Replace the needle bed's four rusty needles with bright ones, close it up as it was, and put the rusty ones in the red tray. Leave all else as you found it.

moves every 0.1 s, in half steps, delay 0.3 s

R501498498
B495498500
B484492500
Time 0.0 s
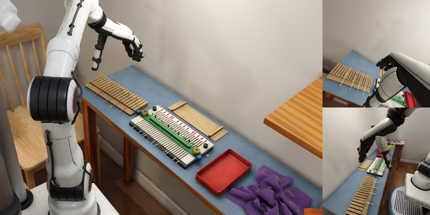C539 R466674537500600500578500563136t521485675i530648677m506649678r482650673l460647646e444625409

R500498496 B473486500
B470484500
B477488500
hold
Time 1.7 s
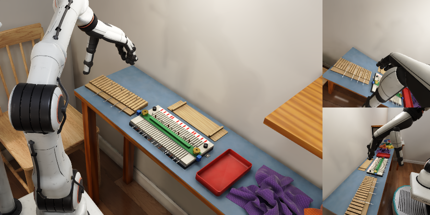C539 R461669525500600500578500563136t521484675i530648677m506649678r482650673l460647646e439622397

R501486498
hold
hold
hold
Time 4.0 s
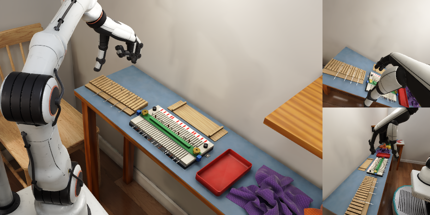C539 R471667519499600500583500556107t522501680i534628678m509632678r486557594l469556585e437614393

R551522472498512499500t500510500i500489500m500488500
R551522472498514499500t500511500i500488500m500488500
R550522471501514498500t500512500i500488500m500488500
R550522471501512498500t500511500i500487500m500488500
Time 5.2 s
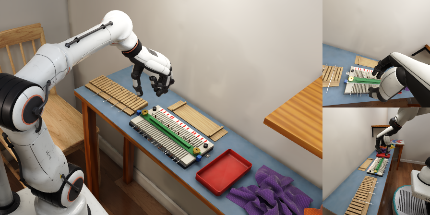C539 R504682500499600501595500531038t522533677i534593678m509593678r486557594l469556585e428614392

R547522472501512498500t500511498i499497499m500497499r500500498l501500499
R550522471501512498500t499494502i500505502m500505502r500500501l500500502
R549522473499512497500t499497501
R550522471499512497500r500500501
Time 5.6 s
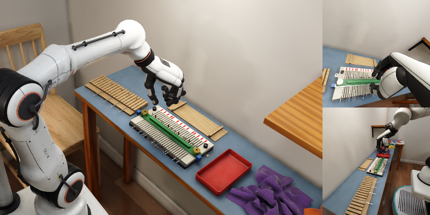C539 R514687494499600500598501521023t522544675i533588677m509589677r486557593l470556584e428614396

R547522472499512497500
R549522473499514497500
R549522473498514499500
R550522471501512498500
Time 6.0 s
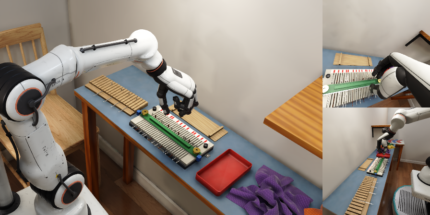C539 R525692488499600500599500512029t521541676i533592678m509592678r486557594l470556585e428613400

R550524471501512498500
R547522472499512497500
R543520475499512497500
R537516479499510497500
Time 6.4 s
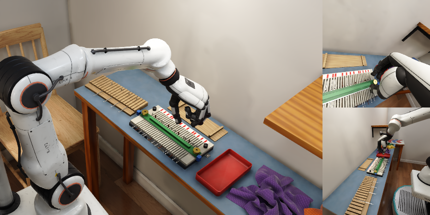C539 R536698482499600501600501503030t521541677i533592678m509592678r486557594l470556585e432612405

R523508486
hold
hold
hold
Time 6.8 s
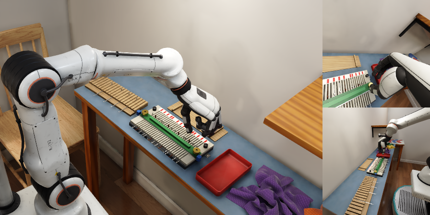C539 R545702477500600500600500495030t521541677i533592678m509592678r486557594l470556585e435612409

hold
hold
R500526491
R499552482
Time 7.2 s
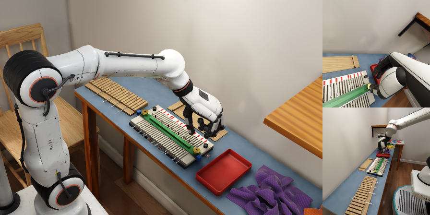C539 R545702476500600500600500495030t521541677i533592678m509592678r486557594l470556585e435612409

R499564478
R498560480
R497548486
R499536493
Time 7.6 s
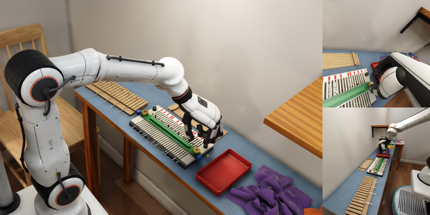C539 R545711473500600500600500495030t521541677i533592678m509592678r486557594l470556585e436611410

R499518497500500500500
hold
hold
R500500500
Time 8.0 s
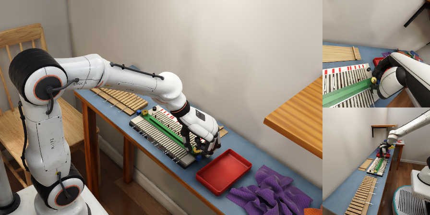C539 R545719472500600500600500495030t521541677i533592678m509592678r486557594l470556585e437611411

R500500500
Rt500506500i500494500m500495500
hold
Ri500494500m500494500
Rt500499500i500494500m500494500
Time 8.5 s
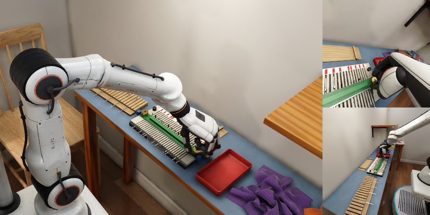C539 R545719472500600500600500495029t521541677i533592678m509592678r486557594l470556585e437611411

Rt500499500i500499500m500494500
Rt500502499i500498499m500499499
Rt502520495i499491497m500493496r500500498l501500498
Rt504536487i497482493m499486492r500500496l501500496
